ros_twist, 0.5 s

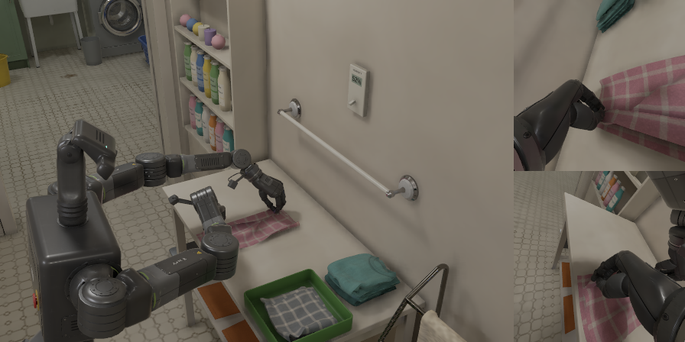R 472 295 772, -4 7 -100, 57 82 3, 0, tips 14 53 119, 25 54 125, 4 54 123, -12 50 121, -27 52 109. L 725 294 771, 19 4 -98, -61 79 -9, 0, tips 14 -44 121, 17 -57 126, 4 -52 125, -12 -48 122, -28 -50 110. Base. Camera 1 -1091 1841, 37 78 -50, 90 -44 -2

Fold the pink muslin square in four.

right_twist: {linear: {x: 0.000, y: 0.001, z: -0.001}, angular: {x: 0.00, y: 0.00, z: 0.00}}
right_gripper: {position: 0.025}
right_thumb: {thumb_x: -0.006, thumb_y: -0.088, thumb_z: 0.029}
right_index: {index_x: 0.002, index_y: 0.056, index_z: 0.013}
right_middle: {middle_x: -0.002, middle_y: 0.033, middle_z: 0.008}
right_ring: {ring_x: 0.000, ring_y: 0.028, ring_z: 0.000}
right_little: {little_x: -0.002, little_y: 0.028, little_z: 0.000}
left_twist: {linear: {x: 0.000, y: 0.002, z: -0.001}, angular: {x: 0.00, y: 0.00, z: 0.00}}
left_gripper: {position: 0.024}
left_thumb: {thumb_x: -0.006, thumb_y: 0.080, thumb_z: 0.028}
left_index: {index_x: 0.004, index_y: -0.056, index_z: 0.014}
left_middle: {middle_x: -0.002, middle_y: -0.042, middle_z: 0.008}
left_ring: {ring_x: 0.000, ring_y: -0.030, ring_z: 0.000}
left_little: {little_x: 0.001, little_y: -0.034, little_z: 0.000}
cmd_vel: {linear: {x: 0.000, y: 0.000}, angular: {z: 0.000}}
